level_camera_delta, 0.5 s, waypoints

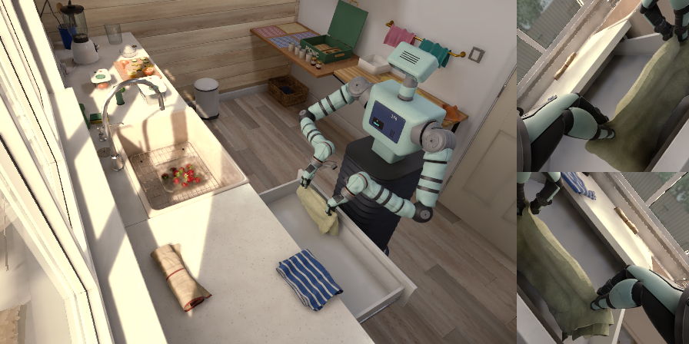R 297 1154 1189, 0 100 0, -80 0 -60, 0, tips 13 32 106, 17 44 106, 2 40 106. L 392 1156 1024, -1 100 0, 93 1 37, 0, tips 13 -31 106, 18 -42 106, 4 -42 106. Base. Camera 2063, 4 67 74, 100 -6 0

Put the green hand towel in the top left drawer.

R411577450515500481500t503529489i499482492m503490495 L411576450509500478501t503472489i498516493m500507496 B500500500
